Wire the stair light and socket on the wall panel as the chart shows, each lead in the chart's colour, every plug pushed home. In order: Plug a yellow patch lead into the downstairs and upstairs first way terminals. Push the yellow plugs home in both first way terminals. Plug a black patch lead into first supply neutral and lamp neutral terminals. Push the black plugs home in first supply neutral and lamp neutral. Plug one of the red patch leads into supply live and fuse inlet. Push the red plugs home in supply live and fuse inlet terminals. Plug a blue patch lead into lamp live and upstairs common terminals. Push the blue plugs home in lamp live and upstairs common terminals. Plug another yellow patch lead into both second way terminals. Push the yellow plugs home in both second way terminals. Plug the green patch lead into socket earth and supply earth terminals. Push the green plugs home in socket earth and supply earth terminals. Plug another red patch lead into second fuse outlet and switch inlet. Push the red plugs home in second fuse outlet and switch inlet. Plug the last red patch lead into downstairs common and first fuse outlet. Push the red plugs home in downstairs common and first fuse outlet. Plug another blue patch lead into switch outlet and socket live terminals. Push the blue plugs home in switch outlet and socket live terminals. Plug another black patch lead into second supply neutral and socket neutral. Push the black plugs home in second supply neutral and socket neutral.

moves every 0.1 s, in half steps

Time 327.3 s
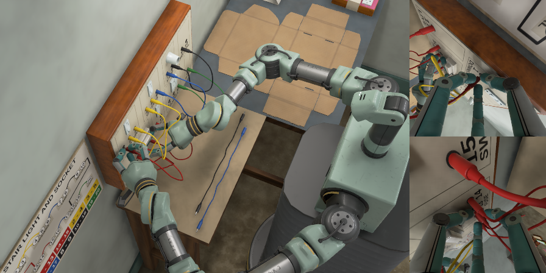C560 R453862443413544476545547424022t500483646i516512647m484510646e550838511 L443826421461536585410465473012t500515647i512495643m487493644e504809312

Rt500496502i500498500 Lt500504501
Lt500505501
Rt500496502i499498500
Lt500505502
Rt500495502i499498500 Lm502501500
Li499501500
R502496501501502503500t500495502 L504498501502498501500t500505502m502501499
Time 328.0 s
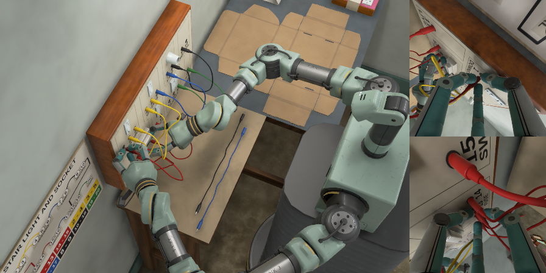C560 R453862443413544476545547424021t500482646i516509647m484509646e550838511 L443826421461536585410465473011t500516647i511495644m488494645e504809312

R503498499500506504500 L506498502501494503500
R506500496503512508500 L510500502502488507500t500506502
R510502495505520510500t500496502i499499500 L516502504503484510500t500505502m502500499
R513504494506524513500 L519502505505480510500i498500499
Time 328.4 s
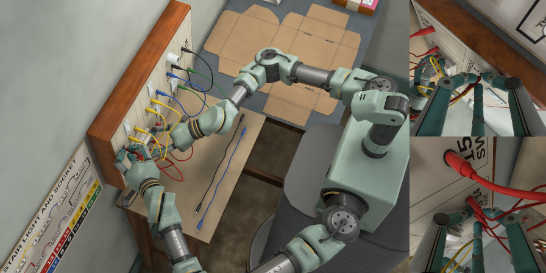C560 R454862443410541482538549422022t500480647i516508647m484509646e550842509 L444826421454534582413462467013t500519648i511496644m489495644e505809311

R514504492506526513500 L523502507506478513500
R513504494506522513500t500502499i500501500 L521500506508478514500t500498499i498499499
R510502495503514508500t500503499 L517496505506484511500t500496499m502499499
Rt500503499 Li498498499
